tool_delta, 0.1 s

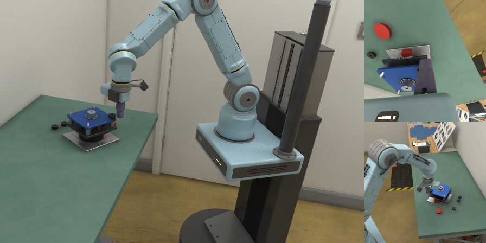R -147 594 1234, 0 100 0, 79 0 -61, 0. Base. Camera 692, 5 44 90, 99 -11 0

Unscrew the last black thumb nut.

R494487501 B500500500
